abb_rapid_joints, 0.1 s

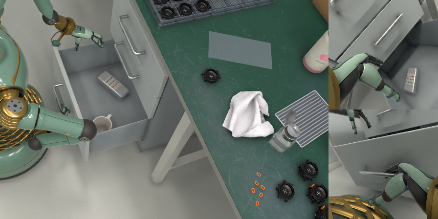R joints 75 23 5 134 -59 91 15, 212 -55 123, 0 83 -55, 100 0 1, 69, tips 13 -2 105, 17 79 106, 4 81 105. L joints 154 3 17 136 10 31 -14, 400 88 277, 20 -10 -97, -95 21 -22, 81, tips 13 10 103, 18 -89 104, 3 -89 105. Torso joints 100. Camera 83 -775 1509, 35 36 -86, 90 -39 20
T_ROB_R: MoveAbsJ [74.6,22.8,5.0,133.9,-59.2,91.4,14.6], vmax, fine, tool0;
T_ROB_R: g_MoveTo 69.3;
T_ROB_R: Set_thumb [12.8,-1.7,104.7];
T_ROB_R: Set_index [17.4,79.4,105.7];
T_ROB_R: Set_middle [3.5,80.9,105.2];
T_ROB_L: MoveAbsJ [153.9,3.2,16.5,135.7,9.7,30.5,-13.6], vmax, fine, tool0;
T_ROB_L: g_MoveTo 80.6;
T_ROB_L: Set_thumb [12.7,10.3,103.3];
T_ROB_L: Set_index [17.8,-89.0,104.3];
T_ROB_L: Set_middle [3.5,-89.5,105.3];
Set_torso [99.5];

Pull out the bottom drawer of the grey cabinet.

T_ROB_R: MoveAbsJ [73.1,23.0,4.7,133.5,-60.9,92.2,14.4], vmax, fine, tool0;
T_ROB_R: g_MoveTo 67.6;
T_ROB_R: Set_thumb [12.8,-1.3,105.3];
T_ROB_R: Set_index [17.2,75.2,106.0];
